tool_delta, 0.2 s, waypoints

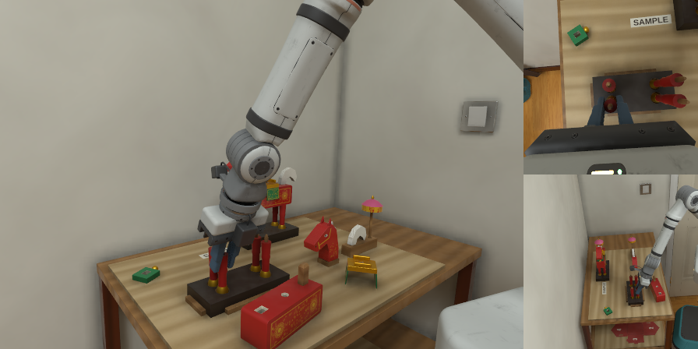R -67 266 575, -24 93 29, 77 1 63, 20. Camera 1177, 0 17 99, 100 -2 0

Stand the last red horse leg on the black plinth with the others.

R500501500500500500512
